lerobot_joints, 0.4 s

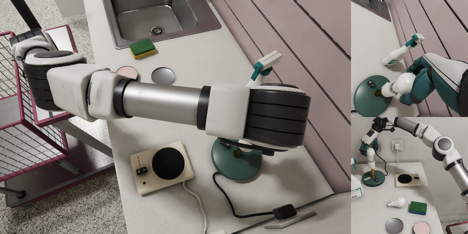R joints 79 60 72 41 -24 82 -81, 752 -674 224, 14 -18 -97, 79 62 0, 56, tips 15 11 125, 24 81 126, 6 81 126, -10 42 56. Camera 471 -779 657, 22 42 -88, 91 -41 3
{"j1.pos": 78.8, "j2.pos": 59.7, "j3.pos": 72.0, "j4.pos": 40.9, "j5.pos": -23.6, "j6.pos": 81.5, "j7.pos": -80.9, "grip.pos": 58, "thumb_x.pos": 15.2, "thumb_y.pos": 10.6, "thumb_z.pos": 124.7, "index_x.pos": 23.9, "index_y.pos": 81.3, "index_z.pos": 125.7, "middle_x.pos": 5.8, "middle_y.pos": 81.0, "middle_z.pos": 125.7, "ring_x.pos": -9.9, "ring_y.pos": 41.8, "ring_z.pos": 56.1}

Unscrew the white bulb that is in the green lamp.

{"j1.pos": 83.6, "j2.pos": 55.4, "j3.pos": 70.3, "j4.pos": 52.7, "j5.pos": -24.6, "j6.pos": 68.4, "j7.pos": -66.4, "grip.pos": 69, "thumb_x.pos": 14.6, "thumb_y.pos": 6.7, "thumb_z.pos": 124.7, "index_x.pos": 23.9, "index_y.pos": 87.3, "index_z.pos": 125.7, "middle_x.pos": 5.8, "middle_y.pos": 87.0, "middle_z.pos": 125.7, "ring_x.pos": -9.9, "ring_y.pos": 40.8, "ring_z.pos": 61.5}
